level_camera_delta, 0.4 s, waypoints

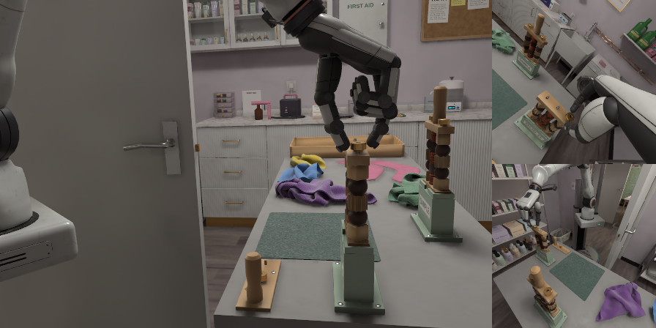R 175 102 657, 4 100 0, 100 -4 4, 14, tips 21 41 176, 23 90 177, 9 64 98, -14 60 88, -31 58 79. Base. Camera 1187, -1 20 98, 100 5 0

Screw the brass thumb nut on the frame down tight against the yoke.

R500500500500500500486t482510499i517491499m500500500r500500500l500500500 B500500500
